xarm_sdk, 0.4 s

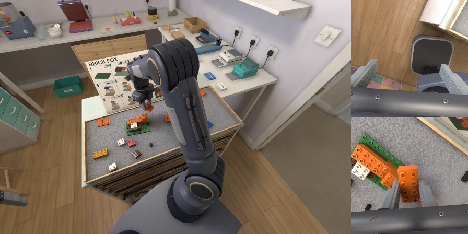R 509 -256 111, 0 0 -100, 33 -95 0, 30. L 328 291 234, 0 0 -100, 0 -100 0, 110. Base. Head -40 52. Camera 29 -48 660, 47 -40 -79, -65 -76 0
right.set_servo_cartesian([508.9, -256.0, 110.7, 179.9, 0.0, 19.1])
right.set_gripper_position(234)
left.set_servo_cartesian([328.3, 290.5, 233.7, 180.0, 0.1, 0.0])
left.set_gripper_position(850)
base.move(0.0, 0.0, 0.0)
head.move(-40.4, 52.2)

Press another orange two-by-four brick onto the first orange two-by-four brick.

right.set_servo_cartesian([515.5, -181.4, 111.2, 179.9, -0.1, 54.0])
right.set_gripper_position(1)
left.set_servo_cartesian([328.2, 290.8, 233.9, 180.0, 0.1, 0.0])
base.move(0.0, -0.1, 0.0)
